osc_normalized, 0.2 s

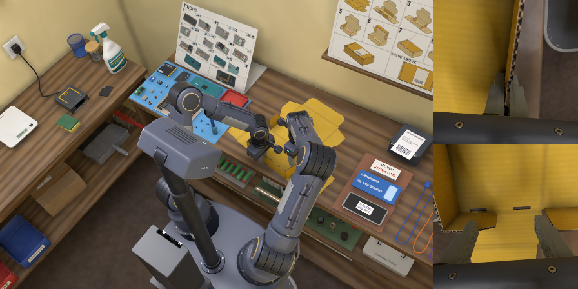R 474 -41 72, 0 0 -100, 99 -14 0, 68. L 422 92 17, 1 0 -100, -99 16 -1, 3. Base. Camera -317 -519 1511, 38 44 -81, 60 -79 -15

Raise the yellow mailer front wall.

[0.083, -0.019, 0.110, -0.004, -0.004, -0.016, -0.25, -0.002, 0.000, -0.001, 0.000, 0.000, 0.000, 1.00, 0.000, 0.000, 0.000]
